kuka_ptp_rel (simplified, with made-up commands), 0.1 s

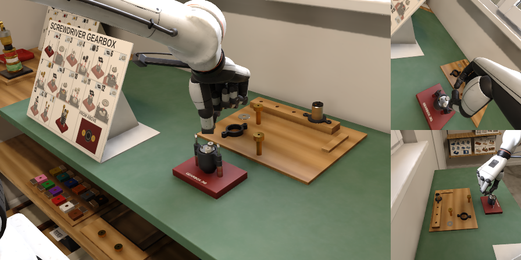R joints 19 -1 120 31 50 -92, 556 -47 113, 2 1 -100, 86 51 2, 0, tips 25 53 154, 26 79 157, 9 64 90, -15 61 79, -31 59 73. Torso joints 391. Base. Camera -20 -633 566, 58 65 -49, 71 -70 -8

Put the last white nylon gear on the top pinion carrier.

PTP_REL {A1 0.24, A2 -1.84, A3 2.46, A4 0.69, A5 -1.27, A6 0.57}
